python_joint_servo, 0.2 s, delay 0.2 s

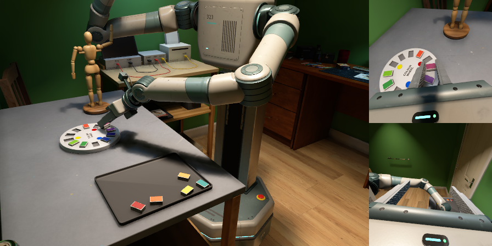R joints 69 49 -11 137 -72 67 25, 411 -117 530, 28 93 -22, 95 -31 -10, 128. L joints 72 18 -92 91 -99 32 -11, 624 -173 44, 13 -76 -64, -99 -17 0, 31. Torso joints 696. Base. Camera 1177 674 495, -70 -58 -42, -64 77 1
right.servo_j([1.204, 0.853, -0.191, 2.397, -1.261, 1.165, 0.428])
right.gripper.move(0.128)
left.servo_j([1.262, 0.306, -1.611, 1.583, -1.724, 0.567, -0.189])
left.gripper.move(0.031)
torso.move(0.696)
base.move(0.000, 0.000, 0.000)

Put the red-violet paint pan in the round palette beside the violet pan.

left.servo_j([1.246, 0.302, -1.615, 1.568, -1.725, 0.557, -0.205])
left.gripper.move(0.025)
